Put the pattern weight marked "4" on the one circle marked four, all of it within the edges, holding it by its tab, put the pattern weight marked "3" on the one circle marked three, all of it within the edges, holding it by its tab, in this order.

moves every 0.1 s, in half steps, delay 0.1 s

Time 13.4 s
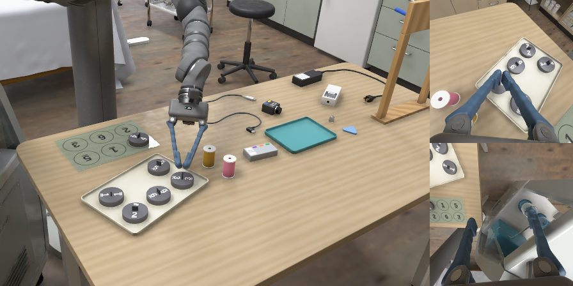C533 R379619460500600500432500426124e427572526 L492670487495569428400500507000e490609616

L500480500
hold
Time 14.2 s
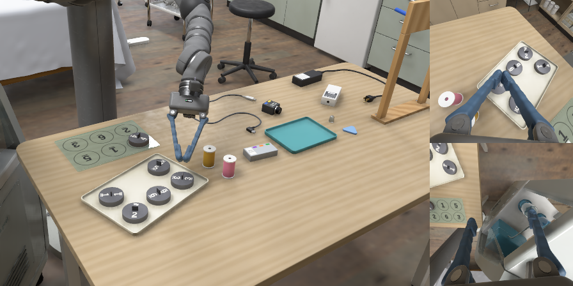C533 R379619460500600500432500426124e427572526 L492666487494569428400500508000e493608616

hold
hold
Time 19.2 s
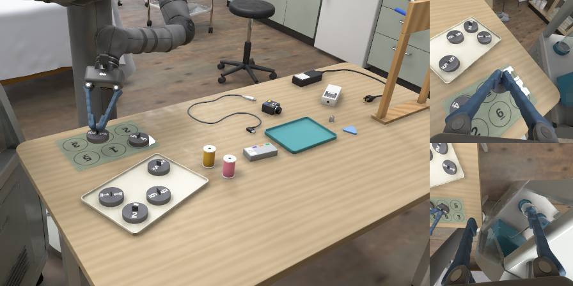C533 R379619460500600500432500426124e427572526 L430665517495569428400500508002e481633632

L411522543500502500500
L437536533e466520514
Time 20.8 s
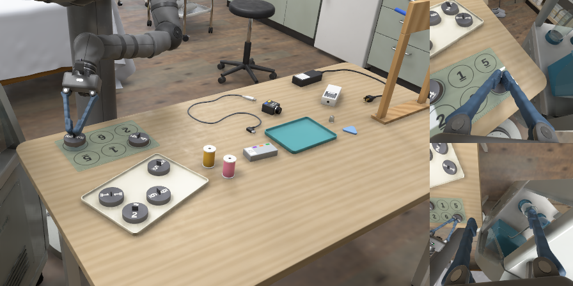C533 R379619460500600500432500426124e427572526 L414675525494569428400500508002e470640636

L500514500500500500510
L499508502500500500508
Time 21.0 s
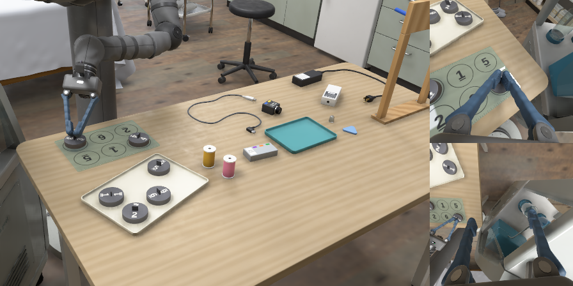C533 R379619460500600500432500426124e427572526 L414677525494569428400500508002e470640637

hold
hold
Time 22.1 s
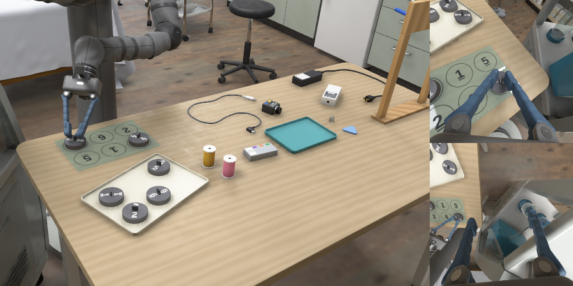C533 R379619460500600500432500426124e427572526 L414677526494569428400500508014e470640637

L505406523500500500540e508496496
L507396532500500500540e507498498
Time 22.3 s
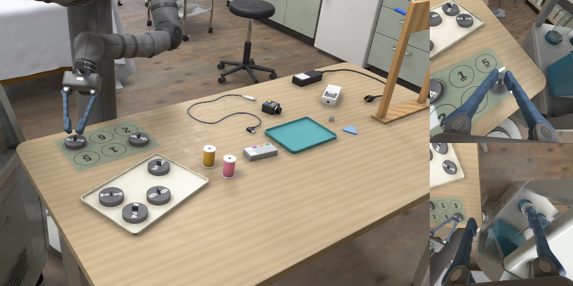C533 R379619460500600500432500426124e427572526 L414672526494569428400500508014e470640637

L508404534500500500540
L508428528500500500540
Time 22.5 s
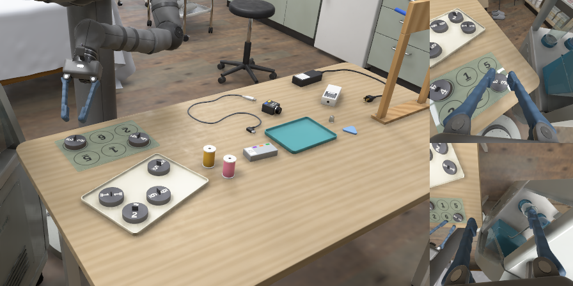C533 R379619460500600500432500426124e427572526 L415663529494569428400500508043e471640637

L507452519500500500540
L503476509501498498540
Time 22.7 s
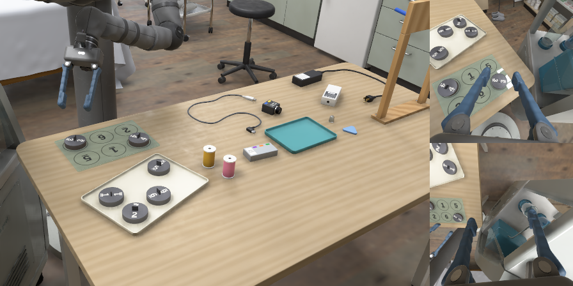C533 R379619460500600500432500426124e427572526 L415655532494569428400500509058e472640637

L501490504503498499540
L499498502500500500526
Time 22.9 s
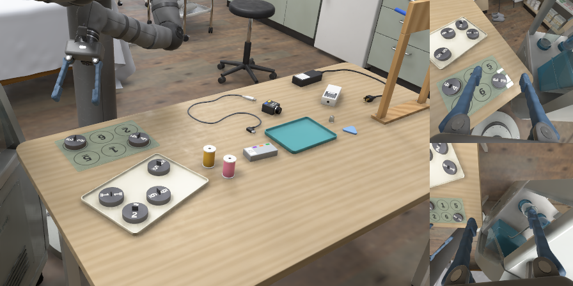C533 R379619460500600500432500426124e427572526 L416653533494569428400500509098e471640637

L500500500500500500500
hold
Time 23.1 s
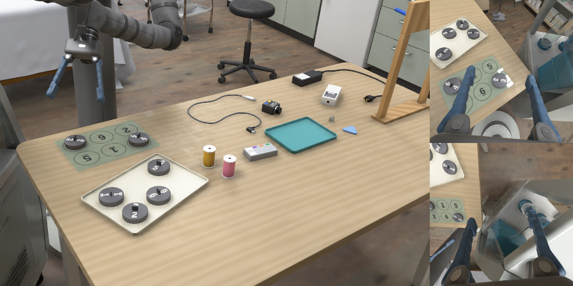C533 R379619460500600500432500426124e427572526 L416652533494570428400500508124e471640637

hold
hold
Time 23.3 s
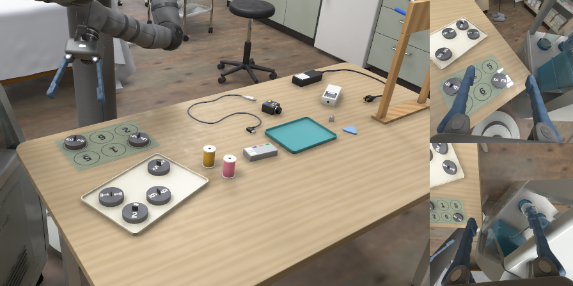C533 R379619460500600500432500426124e427572526 L416652533494569428400500508124e471640637

hold
hold
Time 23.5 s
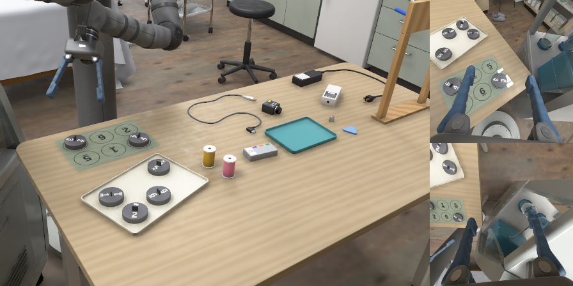C533 R379619460500600500432500426124e427572526 L416652533494569428400500508124e471640637

hold
hold
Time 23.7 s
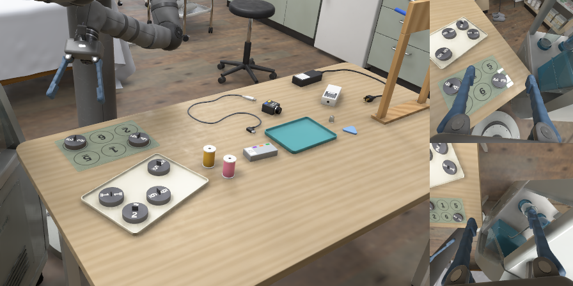C533 R379619460500600500432500426124e427572526 L416652533494569428400500508124e471640637

hold
hold
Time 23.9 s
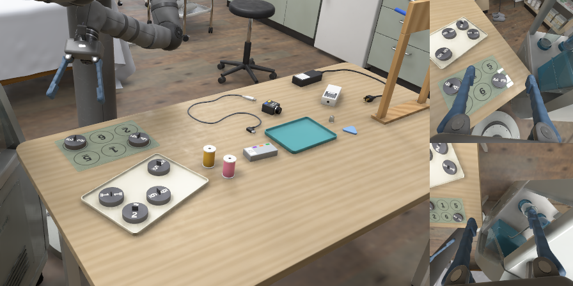C533 R379619460500600500432500426124e427572526 L416652533494569428400500508124e471640637

hold
hold
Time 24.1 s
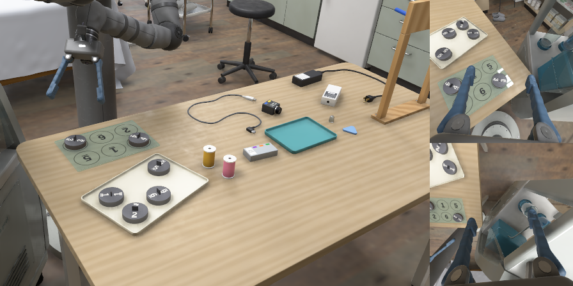C533 R379619460500600500432500426124e427572526 L416652533494569428400500508124e471640637

done
